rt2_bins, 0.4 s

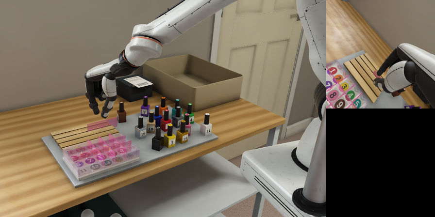R 480 522 120, 7 6 -100, 81 58 9, 0, tips 21 51 177, 23 82 178, 9 62 105, -14 57 94, -30 55 85. Camera -487 717 593, 83 -35 -43, -37 -93 4

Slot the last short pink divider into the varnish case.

0 154 119 122 129 127 72 255 128 128 128 128 128 128 128 128 128 128 128 128 128 128 128
